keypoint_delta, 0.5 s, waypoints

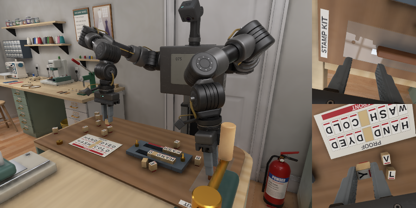R -222 319 798, -4 100 -6, -84 0 54, 23. L 157 347 478, 11 99 -10, 52 3 85, 40. Base. Camera 433, -1 30 95, 100 2 0

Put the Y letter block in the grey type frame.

R605504417460495475525502505 L500500500 B500500500
